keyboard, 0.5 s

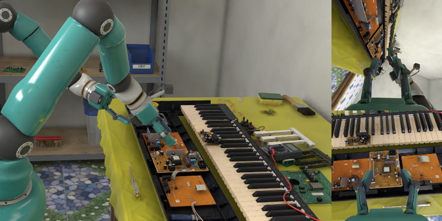R 48 614 1358, 65 75 11, 16 0 -99, 72. L -76 589 1465, 85 30 -43, 36 -93 7, 43. Camera 1502, 2 36 93, 100 -6 0

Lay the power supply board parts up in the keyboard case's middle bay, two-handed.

R> a5 r5
